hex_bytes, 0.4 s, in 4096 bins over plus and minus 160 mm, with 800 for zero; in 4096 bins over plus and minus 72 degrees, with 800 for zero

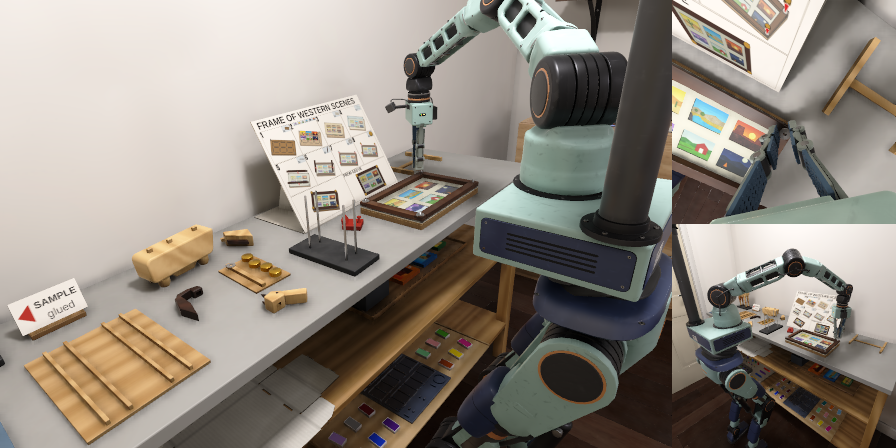R 223 409 1317, 0 100 0, -6 0 100, 18. Base. Camera 477, -3 41 91, 100 6 0

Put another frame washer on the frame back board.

7C280382A800800800FFF800800800
